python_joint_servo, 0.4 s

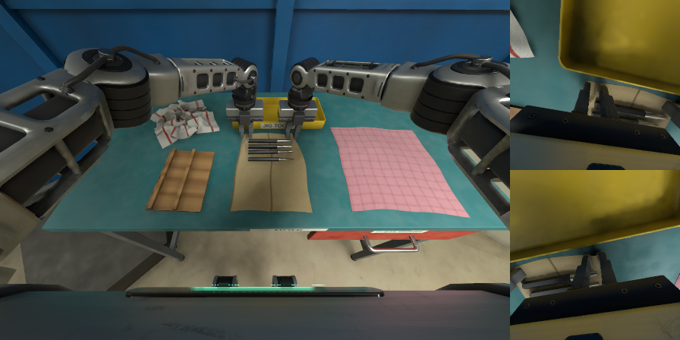R joints 84 18 -102 57 93 -75 39, 564 -130 874, 0 0 -100, 1 -100 0, 18. L joints 86 -1 -112 42 -76 73 42, 566 30 874, 0 0 -100, 1 -100 0, 18. Torso joints 435. Base. Head 0 55. Camera 111 0 1297, 57 0 -82, 0 -100 0
right.servo_j([1.469, 0.307, -1.787, 1.001, 1.622, -1.309, 0.689])
right.gripper.move(0.018)
left.servo_j([1.509, -0.013, -1.953, 0.740, -1.326, 1.265, 0.738])
left.gripper.move(0.018)
torso.move(0.435)
base.move(0.000, 0.000, 0.000)
head.move(-0.002, 0.960)

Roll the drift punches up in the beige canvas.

right.servo_j([1.465, 0.295, -1.787, 0.992, 1.620, -1.307, 0.693])
right.gripper.move(0.010)
left.servo_j([1.498, -0.033, -1.952, 0.707, -1.323, 1.270, 0.727])
left.gripper.move(0.009)
base.move(0.000, 0.000, -0.001)
